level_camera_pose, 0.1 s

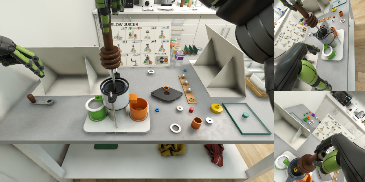R -87 115 404, -8 100 3, -19 -5 98, 18, tips 15 28 124, 24 60 126, 6 62 125, -10 43 56, -22 42 51. L -316 210 284, 0 100 0, -82 0 -57, 96, tips 15 10 124, 24 -104 125, 6 -104 125, -10 -40 66, -22 -39 59. Base. Head 0 41. Camera 1337, 0 66 75, 100 0 0
R478529351492600503481495598018t500500500i500500500m500500500r500500500l500500500 L421552321500600500418500443096t500500500i500500500m500500500r500500500l500500500 B500500500 E500500

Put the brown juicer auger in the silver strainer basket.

R478530351492600502480496598003t502528489i497487495m500486493l501499501
